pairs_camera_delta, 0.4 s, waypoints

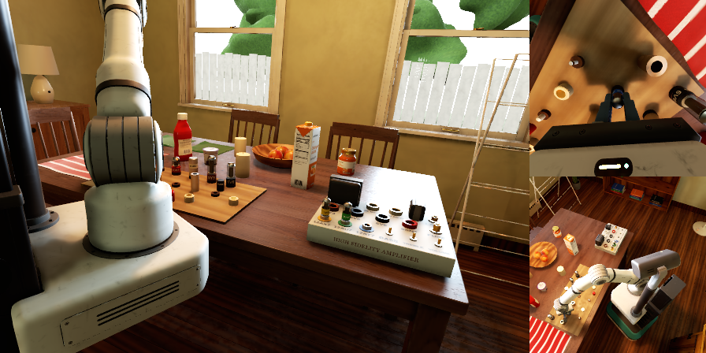R -442 -34 1104, -6 95 32, -36 -31 88, 19. Base. Camera 400, 6 -94 -32

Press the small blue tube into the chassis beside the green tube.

position x=+5 y=-28 z=-11 grip=-19 | base forward=+0 left=+0 turn_left=+0.0
